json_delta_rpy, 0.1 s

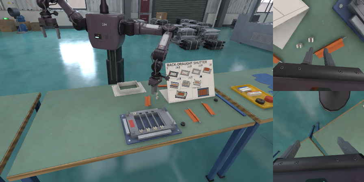R 344 -293 1213, 0 0 -100, 0 100 0, 110. L 336 497 875, 0 0 -100, 91 -42 -1, 29. Base. Camera 1237 579 1449, -82 -20 -54, -26 97 3

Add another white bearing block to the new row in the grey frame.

{"left": {"position": {"x": -5.6, "y": 5.0, "z": -2.1}, "rotation": {"roll": 1.7, "pitch": -0.6, "yaw": 0.6}}}
